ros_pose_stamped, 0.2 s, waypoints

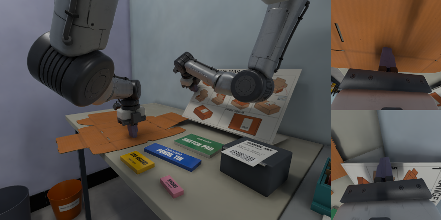R 455 -354 164, 14 -66 -74, -4 -75 66, 0. L 454 28 16, 1 -5 -100, -12 -99 5, 0. Base. Camera -85 368 260, 70 -67 -23, -69 -72 1
right_pose: {position: {x: 0.4551, y: -0.3544, z: 0.1644}, orientation: {x: 0.933, y: 0.008, z: 0.074, w: 0.353}}
right_gripper: {position: 0.0000}
left_pose: {position: {x: 0.4544, y: 0.0276, z: 0.0155}, orientation: {x: 0.998, y: -0.061, z: 0.005, w: 0.027}}
left_gripper: {position: 0.0000}
base: {forward: 0.0000, left: 0.0000, turn_left: 0.000}

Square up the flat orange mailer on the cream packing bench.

right_pose: {position: {x: 0.4490, y: -0.3633, z: 0.1557}, orientation: {x: 0.931, y: 0.011, z: 0.073, w: 0.358}}
right_gripper: {position: 0.0050}
left_pose: {position: {x: 0.4452, y: 0.0567, z: -0.0045}, orientation: {x: 0.998, y: -0.062, z: 0.000, w: 0.003}}
